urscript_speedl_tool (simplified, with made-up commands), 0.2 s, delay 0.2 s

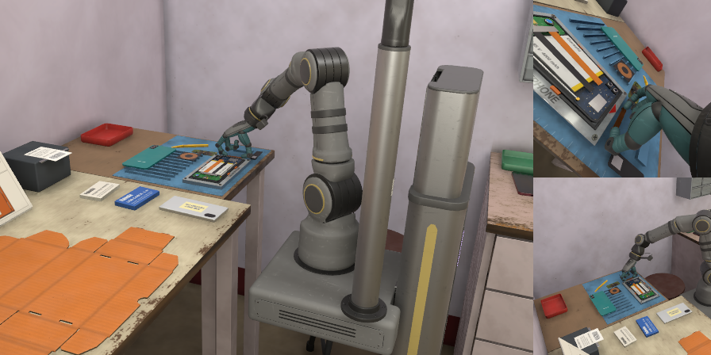R -68 580 1498, 0 100 -3, -95 1 30, 25, tips 13 14 91, 13 65 92, 6 37 54. Base. Camera 581, 1 39 92, 100 -3 0

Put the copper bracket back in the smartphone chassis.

speedl(in_tool([0.001, 0.000, -0.012, 0.00, 0.00, 0.00]), a=5)
rq_move(224)
set_thumb([0.000, 0.000, 0.000])
set_index([0.000, 0.000, 0.000])
set_middle([0.000, 0.000, 0.000])
set_base([0.000, 0.000, 0.00])
